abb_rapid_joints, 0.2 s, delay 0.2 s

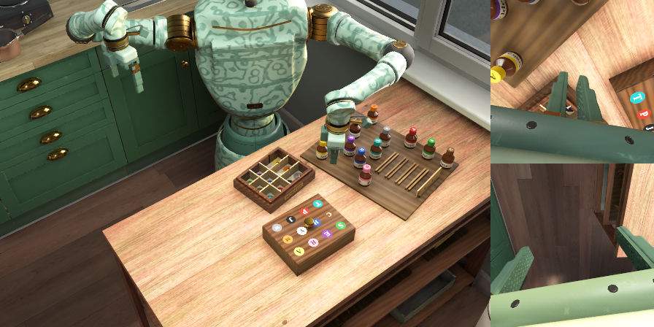R joints 165 78 -114 115 -132 160 -160, 362 -393 329, -1 1 -100, 74 67 0, 110. L joints 107 41 -94 95 127 -107 -15, 549 208 120, 0 0 -100, 97 -23 0, 13. Torso joints 222. Base. Camera 1656 -99 1237, -71 2 -71, 7 100 -4
T_ROB_R: MoveAbsJ [164.5,77.6,-113.8,115.0,-131.7,159.7,-160.5], vmax, fine, tool0;
T_ROB_R: g_MoveTo 110.0;
T_ROB_L: MoveAbsJ [107.4,41.0,-93.9,95.2,127.4,-107.4,-15.1], vmax, fine, tool0;
T_ROB_L: g_MoveTo 13.3;
Set_torso [222.0];
Set_base [0.0,0.0,0.0];

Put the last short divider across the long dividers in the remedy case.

T_ROB_R: MoveAbsJ [164.4,77.6,-113.8,115.1,-131.7,159.6,-160.4], vmax, fine, tool0;
T_ROB_L: MoveAbsJ [108.5,49.2,-95.8,91.1,127.9,-107.3,-9.4], vmax, fine, tool0;
Set_base [0.1,-0.1,0.0];
